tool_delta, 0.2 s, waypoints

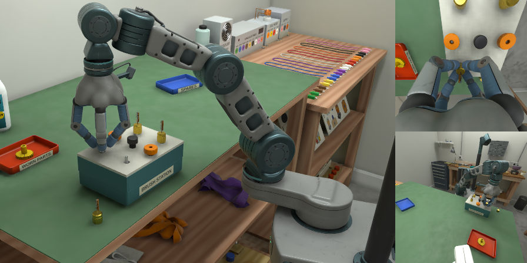R -188 482 923, 0 100 -1, 19 -1 -98, 13, tips 0 -17 156, 16 0 156, 0 15 157, -17 0 156. Base. Camera 1653, 2 44 90, 100 -5 0

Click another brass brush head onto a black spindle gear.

R500500504500500500487t500515492i480500488m500477486r521500488
